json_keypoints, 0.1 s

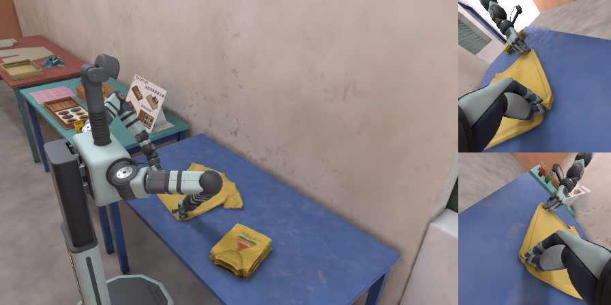R 321 -102 14, -10 8 -99, 20 98 6, 0, tips 11 36 104, 18 40 105, 4 44 105, -10 39 102. L 330 169 14, -11 -8 -99, -24 97 -5, 0, tips 13 -31 105, 18 -42 105, 4 -42 105, -11 -38 102. Base. Camera -253 -1326 1151, 48 71 -51, 83 -55 2
{"right": {"points": [332.5, -111.4, 133.1, 318.5, -112.0, 13.5, 322.5, -92.5, 14.6], "thumb": [11.2, 36.3, 104.0], "index": [18.0, 40.4, 105.0], "middle": [4.2, 43.7, 104.9], "ring": [-10.2, 38.6, 102.2]}, "left": {"points": [342.9, 178.9, 132.7, 327.7, 179.1, 13.3, 332.4, 159.7, 14.3], "thumb": [12.8, -31.3, 105.1], "index": [18.3, -41.9, 105.4], "middle": [4.3, -42.3, 104.6], "ring": [-10.9, -38.3, 101.9]}, "base": [0.0, 0.0, 0.000]}

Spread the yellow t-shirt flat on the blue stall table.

{"right": {"points": [332.2, -112.3, 131.5, 317.9, -113.1, 11.9, 322.0, -93.5, 13.0], "thumb": [19.5, 74.6, 77.1], "index": [14.5, 16.5, 90.6], "middle": [4.2, 31.4, 98.2], "ring": [-10.5, 38.4, 102.3]}, "left": {"points": [342.4, 180.0, 130.4, 326.7, 180.7, 11.0, 331.4, 161.2, 11.9], "thumb": [19.1, -73.4, 77.0], "index": [13.6, -15.0, 89.4], "middle": [4.2, -29.8, 97.4], "ring": [-10.8, -38.8, 101.7]}, "base": [0.3, 0.1, 0.000]}
